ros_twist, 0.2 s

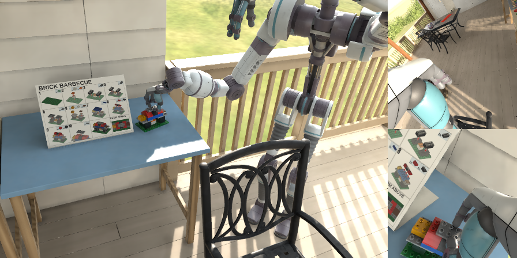R 474 -663 872, 13 -5 -99, -29 -96 1, 13, tips 25 34 133, 26 80 135, 9 55 79. L 683 -127 1478, 0 0 -100, -100 0 0, 119, tips 21 14 152, 30 -130 154, 6 -130 154. Base. Camera 1707 310 1803, -72 -41 -56, -53 84 7

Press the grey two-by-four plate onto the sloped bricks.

right_twist: {linear: {x: -0.001, y: -0.005, z: 0.006}, angular: {x: 0.00, y: 0.00, z: 0.00}}
right_gripper: {position: 0.015}
right_thumb: {thumb_x: 0.000, thumb_y: -0.034, thumb_z: 0.011}
right_index: {index_x: -0.008, index_y: 0.050, index_z: 0.015}
right_middle: {middle_x: 0.000, middle_y: 0.000, middle_z: 0.000}
left_twist: {linear: {x: 0.000, y: 0.000, z: 0.000}, angular: {x: 0.00, y: 0.00, z: 0.00}}
left_gripper: {position: 0.119}
left_thumb: {thumb_x: 0.000, thumb_y: 0.000, thumb_z: 0.000}
left_index: {index_x: 0.000, index_y: 0.000, index_z: 0.000}
left_middle: {middle_x: 0.000, middle_y: 0.000, middle_z: 0.000}
cmd_vel: {linear: {x: 0.000, y: 0.000}, angular: {z: 0.00}}
